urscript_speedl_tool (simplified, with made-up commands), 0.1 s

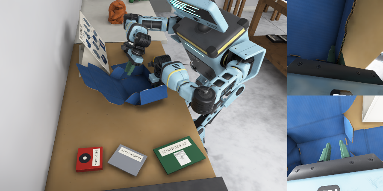R -67 754 1074, -39 90 -17, -43 -1 90, 28. L 104 825 1001, -8 99 12, 90 1 43, 4. Base. Camera 841, 2 66 75, 100 -3 0

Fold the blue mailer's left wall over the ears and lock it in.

right: speedl(in_tool([0.165, 0.119, -0.051, -0.03, -0.90, 0.02]), a=5)
right: rq_move(176)
left: speedl(in_tool([0.000, 0.000, 0.000, 0.00, 0.00, 0.00]), a=5)
left: rq_move(239)
set_base([0.000, 0.000, 0.00])
